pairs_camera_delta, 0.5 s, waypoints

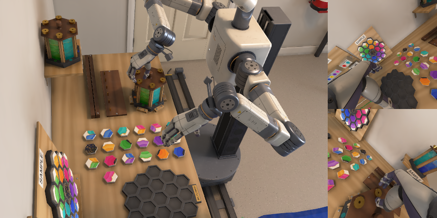R -109 -139 1487, -11 66 74, -92 22 -33, 33, tips 14 23 124, 24 71 125, 6 71 126, -10 41 66, -21 39 59. L 58 91 1130, -11 66 74, 97 -8 22, 96, tips 15 12 123, 21 -106 124, 4 -106 125, -13 -107 122, -28 -104 102. Base. Camera 1197, 11 -66 -74

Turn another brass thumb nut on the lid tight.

R: position x=-7 y=-38 z=+16 rotation rx=+5.3 ry=-31.8 rz=-36.0 grip=+1 thumb thumb_x=+0 thumb_y=+0 thumb_z=+0 index index_x=-1 index_y=+1 index_z=+0 middle middle_x=+0 middle_y=+1 middle_z=+0 ring ring_x=+0 ring_y=+0 ring_z=+0 little little_x=+0 little_y=+0 little_z=+0 | L: position x=+0 y=+0 z=+0 | base forward=+0 left=+0 turn_left=+0.0
